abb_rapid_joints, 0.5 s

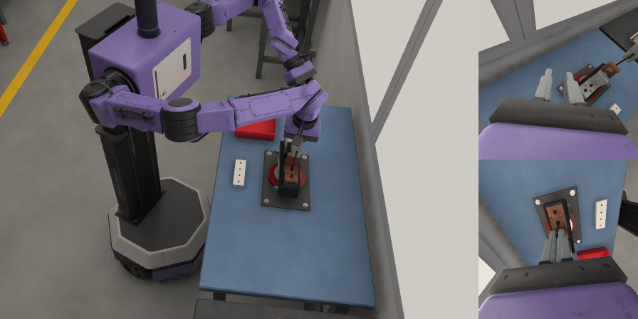R joints 110 9 73 65 -33 -105 -25, 573 -16 1066, 0 0 -100, -93 -36 0, 4. L joints 103 77 79 132 40 54 35, 537 206 1080, 76 -29 -58, -36 -93 0, 26. Torso joints 773. Base. Camera 761 -841 1980, -26 59 -76, 87 48 7
T_ROB_R: MoveAbsJ [110.0,9.1,73.5,64.9,-33.4,-105.5,-25.2], vmax, fine, tool0;
T_ROB_R: g_MoveTo 4.4;
T_ROB_L: MoveAbsJ [103.0,77.3,78.9,132.2,40.4,54.3,35.3], vmax, fine, tool0;
T_ROB_L: g_MoveTo 25.6;
Set_torso [773.0];
Set_base [0.0,0.0,0.0];

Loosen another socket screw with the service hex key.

T_ROB_R: MoveAbsJ [99.7,11.3,89.7,65.8,-42.7,-117.1,-94.1], vmax, fine, tool0;
T_ROB_R: g_MoveTo 0.4;
T_ROB_L: MoveAbsJ [102.9,77.2,78.8,132.3,40.2,54.3,35.4], vmax, fine, tool0;
